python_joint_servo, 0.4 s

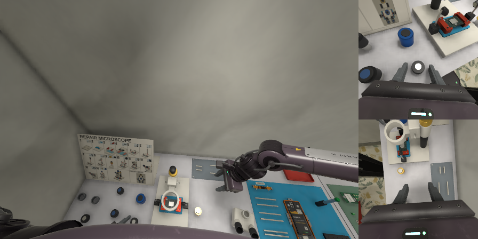R joints 89 62 -122 124 -44 -8 -126, 333 -152 213, 0 35 -94, 100 0 0, 52. L joints 11 59 -120 94 57 -10 -130, 164 240 21, 59 -34 -73, -50 -87 0, 56. Torso joints 947. Base. Head 5 48. Camera 132 7 837, 67 6 -74, 9 -100 0
right.servo_j([1.545, 1.074, -2.138, 2.169, -0.770, -0.134, -2.199])
right.gripper.move(0.052)
left.servo_j([0.201, 1.030, -2.098, 1.636, 0.990, -0.177, -2.267])
left.gripper.move(0.056)
torso.move(0.947)
base.move(0.000, 0.000, 0.000)
head.move(0.088, 0.831)

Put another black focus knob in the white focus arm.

left.servo_j([0.217, 1.098, -2.108, 1.746, 0.992, -0.180, -2.322])
